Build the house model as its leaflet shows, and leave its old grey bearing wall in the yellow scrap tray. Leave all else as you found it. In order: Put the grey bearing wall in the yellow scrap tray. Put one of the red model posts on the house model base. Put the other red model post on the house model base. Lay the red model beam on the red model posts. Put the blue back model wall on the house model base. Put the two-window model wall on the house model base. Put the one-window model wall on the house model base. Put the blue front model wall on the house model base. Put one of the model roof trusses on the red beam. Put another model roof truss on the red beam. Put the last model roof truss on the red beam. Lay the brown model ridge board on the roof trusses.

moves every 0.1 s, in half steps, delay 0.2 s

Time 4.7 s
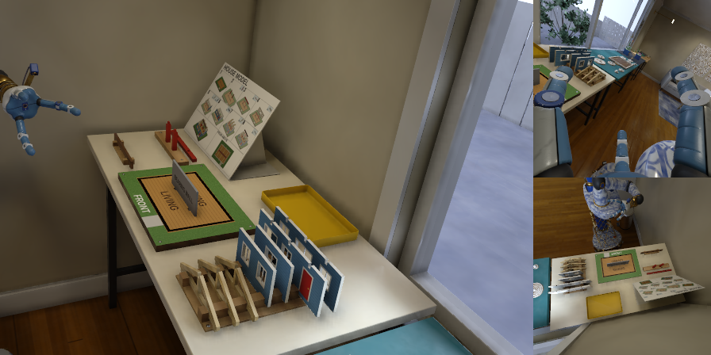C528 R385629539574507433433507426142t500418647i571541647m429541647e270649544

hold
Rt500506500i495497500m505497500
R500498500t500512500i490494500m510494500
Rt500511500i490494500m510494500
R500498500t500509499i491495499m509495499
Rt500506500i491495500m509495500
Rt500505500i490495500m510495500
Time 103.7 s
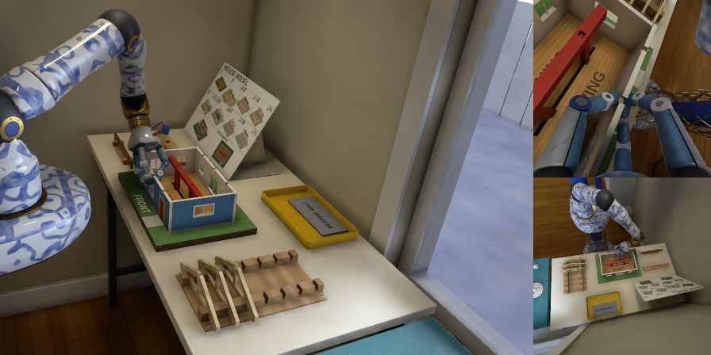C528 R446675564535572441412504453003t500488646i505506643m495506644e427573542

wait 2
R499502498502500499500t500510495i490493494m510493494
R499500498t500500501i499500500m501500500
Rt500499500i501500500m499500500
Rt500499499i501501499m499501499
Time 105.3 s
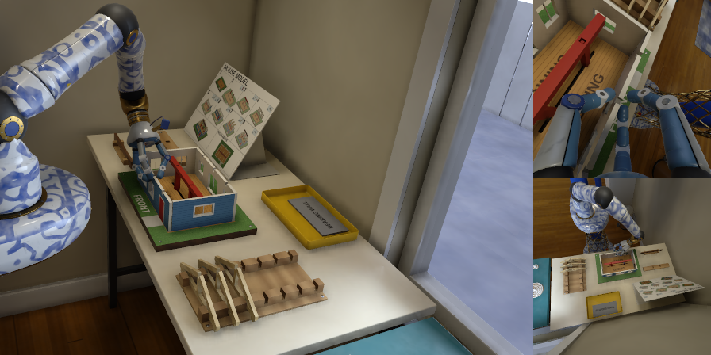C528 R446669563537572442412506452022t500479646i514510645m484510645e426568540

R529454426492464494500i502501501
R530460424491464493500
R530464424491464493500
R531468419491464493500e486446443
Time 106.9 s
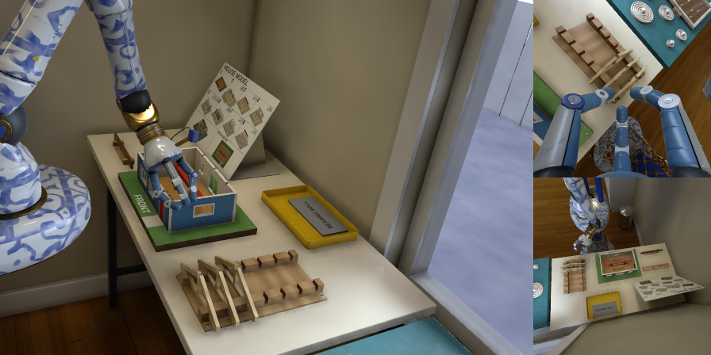C528 R475651497553573456432506427027t500479647i519511647m481510647e422531497

R529556443508532510500
R521570458507528508500
R512568474506520506500
R506552487
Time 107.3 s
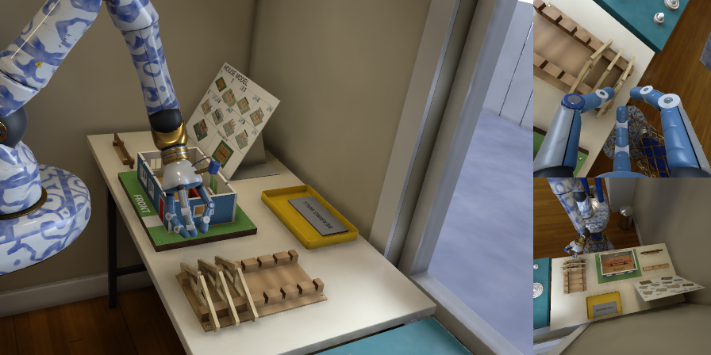C528 R482660482534579449415502447027t500479647i519511647m481510647e434537493

R501532496500502500500e526524501
hold
R500502500
hold
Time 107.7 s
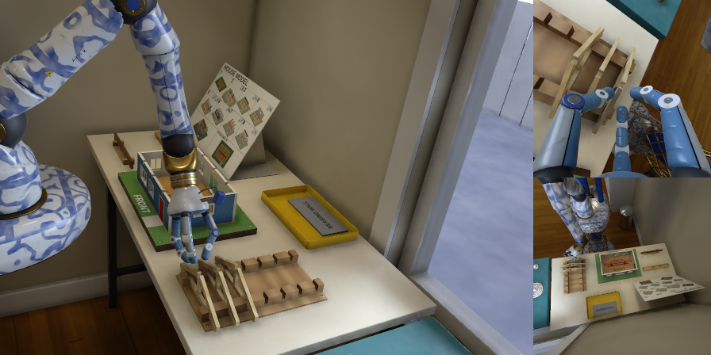C528 R484672478526582448410501456027t500479647i519511647m481510647e444546493

hold
R501510497499498498500
R501522496
R501528497
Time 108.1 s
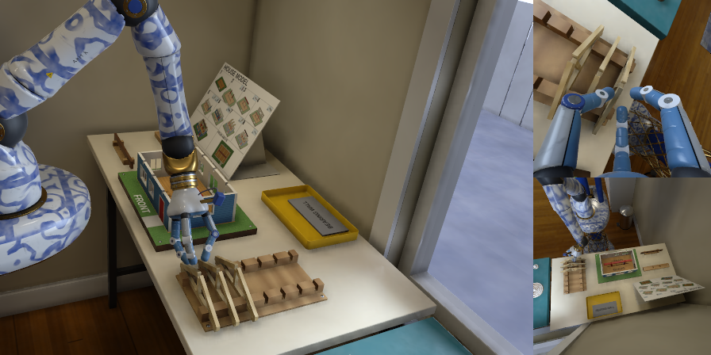C528 R484673478526582448410501456027t500479647i519511647m481510647e444546493

R502528499t500504500i497498500m502499500
R500526500t500506500i496497500m504498500
R497522499t500506500i495497500m504498500
R499514498t500506500i495497500m505498500
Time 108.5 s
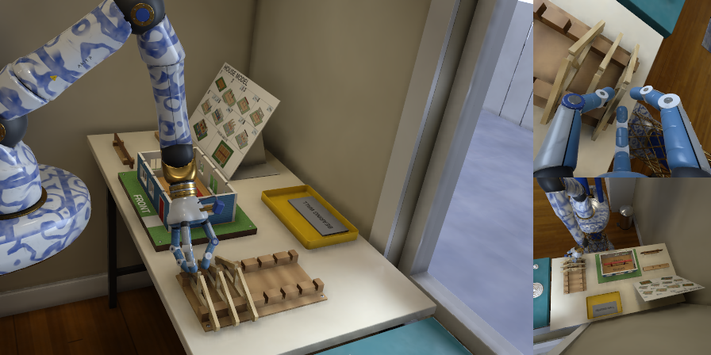C528 R484678478527581448411501455026t500480647i518511647m482510647e448550495

R500504500t500506500i495497500m505498500
Rt500501500i495497500m505497500
Rt500500499i494496499m502498500
Ri494496499m499499500
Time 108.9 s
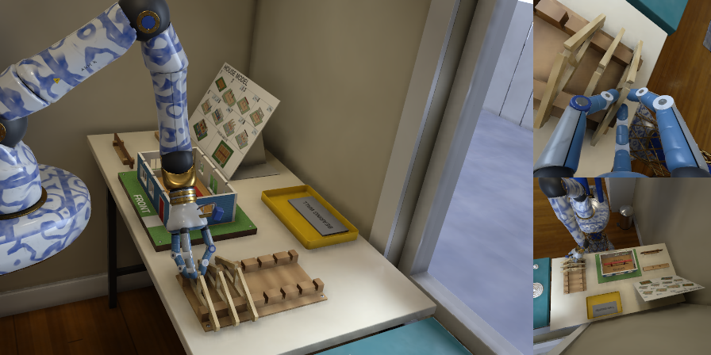C528 R484681477528581448411502455014t500487648i513508647m487508647e449553496

Rt500503499i498498499m501499499
Rt500511495i492494494m510494494
Rt500518491i484489488m519489488
Rt500522488i479485483m522486484
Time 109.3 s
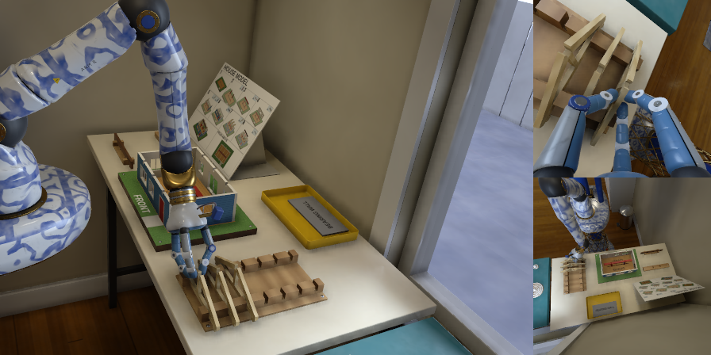C528 R484681478528581449411502455010t500485647i509506647m488507647e449553496

Ri480486484
Ri480486484m518487486
hold
R500498500
R500486500
R500472500
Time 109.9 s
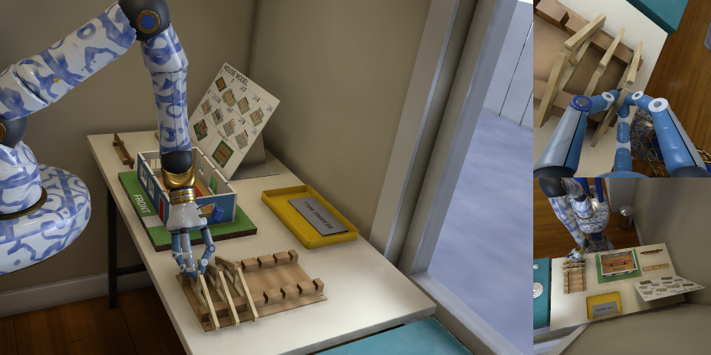C528 R484681478528581449411502455003t500488647i505506645m494506644e449553496

R498456501
R498442501
R501422504
R502408512500498500500
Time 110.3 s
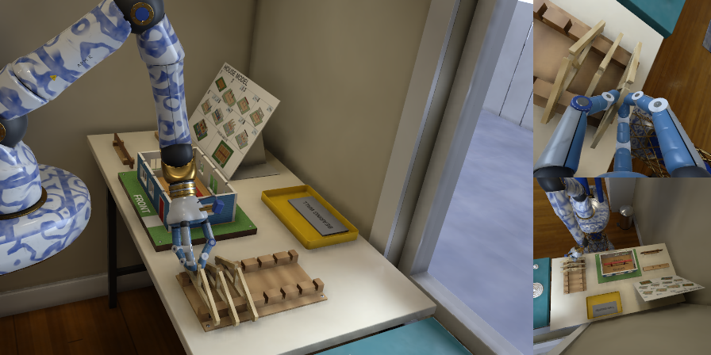C528 R484676478528581449411502455003t500488647i505506645m495506644e446548494

R502410529503488497500
R503422545507478495500
R505444562509472497500
R508464571511468496500
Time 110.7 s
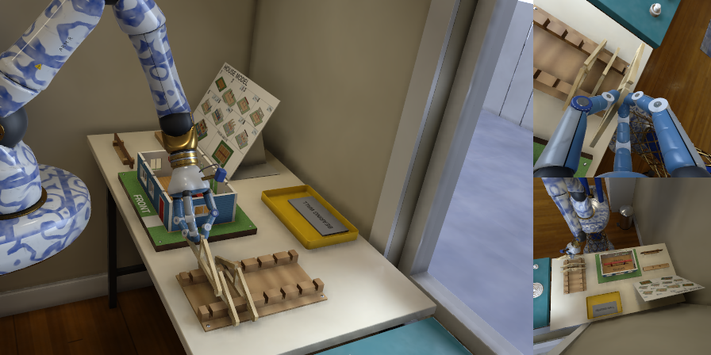C528 R484657481531581451413504451003t500488647i505506645m495506644e432535489

R512474574511466496500
R510478575511466496500
R512482574511466494500
R510484577513466493500
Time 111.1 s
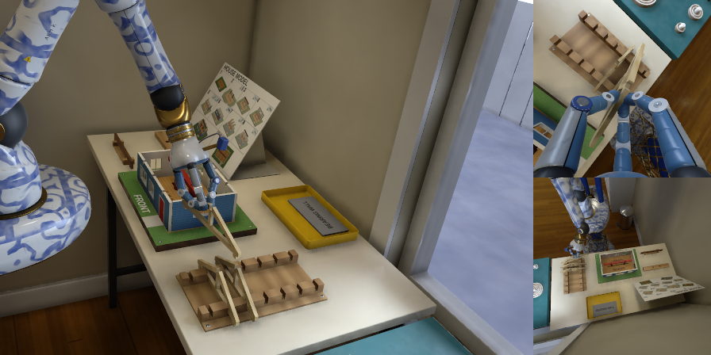C528 R486648496543584466427510433003t500488647i505506645m495506644e422529488

R504484577513466495500
R494488574513466495500
R484494574513466495500
R475498573513466493500
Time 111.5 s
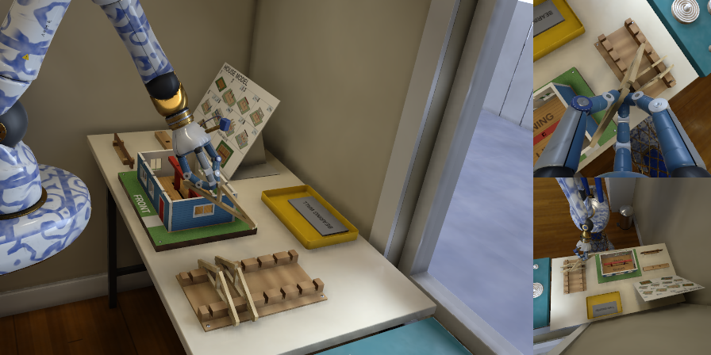C528 R488644514553584485447519418003t500488647i505506645m495506644e418528489

R466502571513464493500
R461508569511466496500
R460508567511466496500
R462508567511466496500
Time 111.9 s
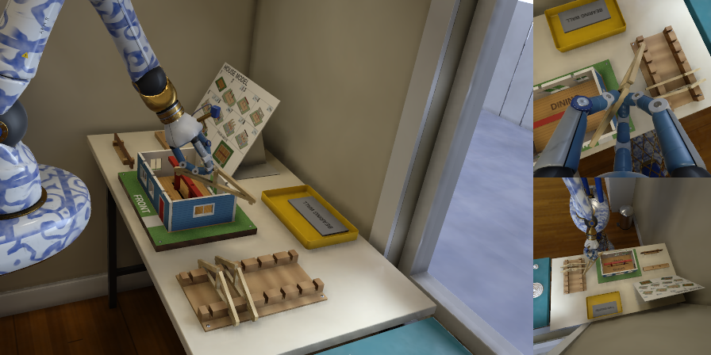C528 R482644531557582507471528409003t500488647i505506645m495506644e415527490

R463508568513466495500
R465508570513466495500
R465508570513464495500
R468506571513464495500e547522490
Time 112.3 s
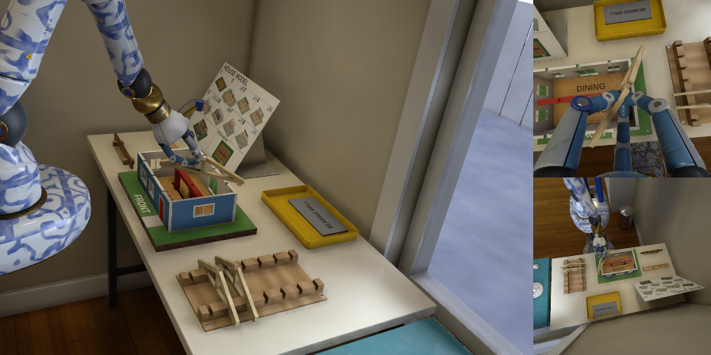C528 R474646546556578528496536407003t500488647i505506645m495506644e417528492

R468506573513466495500
R470508572513466495500
R470508572513466495500
R471510574513466495500
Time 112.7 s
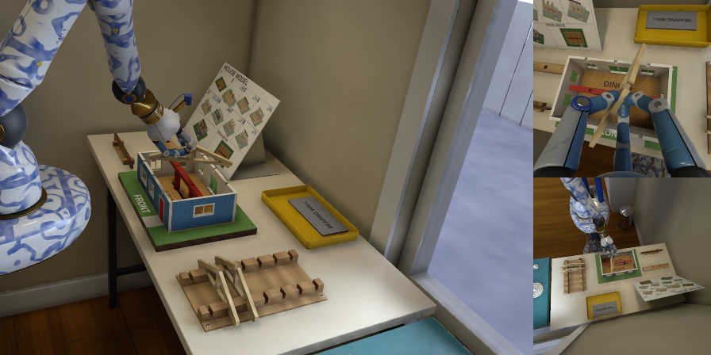C528 R466647563548573548521544413003t500488647i505506645m495506644e426532491

R469520568511472496500
R468528558508480499500
R472528542506488498500
R481524524
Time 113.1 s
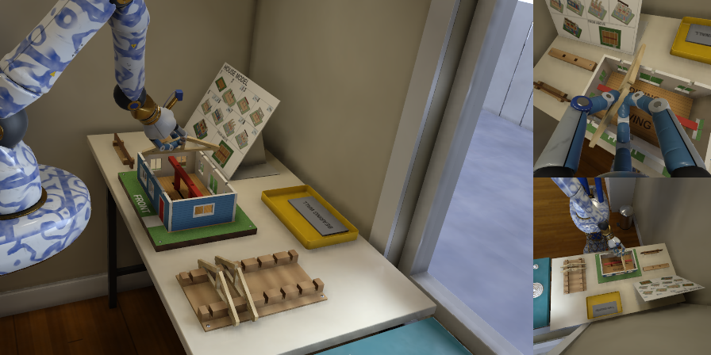C528 R458650579537568564542549424003t500488647i505506645m495506644e437540494

R489514510
hold
hold
hold
